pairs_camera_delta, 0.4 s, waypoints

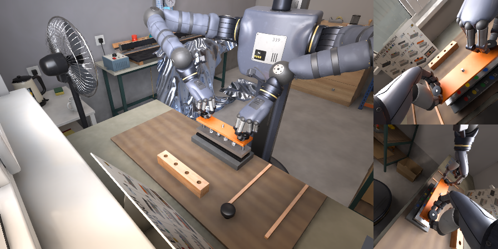R 66 -44 870, 0 82 57, 72 39 -57, 22, tips 14 28 124, 24 66 125, 6 63 125, -10 40 59, -21 40 53. L 196 32 759, 1 82 57, 82 -33 46, 22, tips 16 -28 124, 23 -65 125, 6 -66 126, -10 -40 58, -21 -40 52. Base. Camera 596, -1 -82 -57

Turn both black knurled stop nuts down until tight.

R: position x=+0 y=-1 z=+2 rotation rx=+0.1 ry=+21.4 rz=+14.4 grip=-15 thumb thumb_x=+3 thumb_y=+16 thumb_z=-5 index index_x=-1 index_y=-8 index_z=-2 middle middle_x=+0 middle_y=-7 middle_z=-3 ring ring_x=+0 ring_y=+1 ring_z=-3 little little_x=+0 little_y=+1 little_z=-2 | L: position x=+1 y=+0 z=+1 rotation rx=+0.6 ry=+21.9 rz=+14.6 grip=-15 thumb thumb_x=-1 thumb_y=-11 thumb_z=-3 index index_x=+0 index_y=+5 index_z=-2 middle middle_x=+0 middle_y=+8 middle_z=-3 ring ring_x=+0 ring_y=-1 ring_z=-1 little little_x=+0 little_y=-1 little_z=-2 | base forward=+0 left=+0 turn_left=+0.0
